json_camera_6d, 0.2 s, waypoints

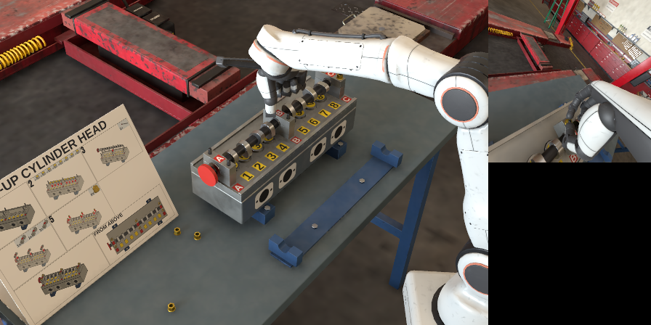R 66 -132 1591, 0 73 69, 19 -67 71, 0, tips 20 51 155, 29 79 157, 9 63 100, -14 60 89, -31 58 80. Base. Camera 1178, 0 -73 -68
{"arm": {"position": [0.066, -0.132, 1.591], "rotation": [-0.982, -0.126, 0.138, 0.187, -0.675, 0.714], "gripper": 0.000, "thumb": [0.020, 0.051, 0.155], "index": [0.029, 0.079, 0.157], "middle": [0.009, 0.063, 0.100], "ring": [-0.014, 0.060, 0.089], "little": [-0.031, 0.058, 0.080]}, "base": [0.000, 0.000, 0.000]}

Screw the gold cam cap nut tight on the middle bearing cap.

{"arm": {"position": [0.065, -0.132, 1.591], "rotation": [-0.982, -0.125, 0.140, 0.188, -0.674, 0.715], "gripper": 0.000, "thumb": [0.027, 0.057, 0.152], "index": [0.028, 0.073, 0.153], "middle": [0.009, 0.063, 0.100], "ring": [-0.014, 0.060, 0.089], "little": [-0.031, 0.058, 0.080]}, "base": [0.000, 0.000, 0.000]}
